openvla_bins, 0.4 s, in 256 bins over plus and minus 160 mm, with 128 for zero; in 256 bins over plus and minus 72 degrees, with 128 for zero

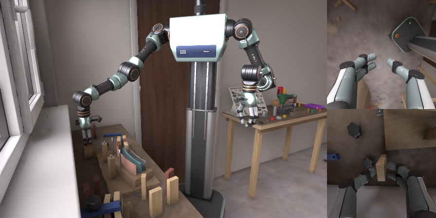R -401 169 1074, -3 93 37, 39 35 -85, 23, tips 0 -21 145, 12 20 147, -12 20 146. L 392 64 965, 0 97 25, -33 -24 91, 23, tips 0 21 145, 12 -19 146, -12 -19 146. Base. Camera 1320, -1 -97 -25

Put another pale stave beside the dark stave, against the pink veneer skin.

132 123 129 120 127 125 49 128 128 128 128 128 128 128 128 128 128 128 128 128 128 128 49 128 128 128 128 128 128 128 128 128 128 128 128
